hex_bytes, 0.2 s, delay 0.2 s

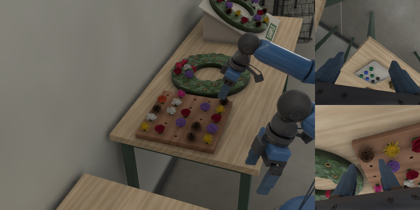R 196 792 1165, -31 94 15, -44 0 -90, 46. L 209 731 682, -30 95 -2, 8 0 -100, 94. Base. Camera 1618, -4 58 81, 100 7 0

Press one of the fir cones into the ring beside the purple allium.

8468038C2800800800832800800800800800800000800800800
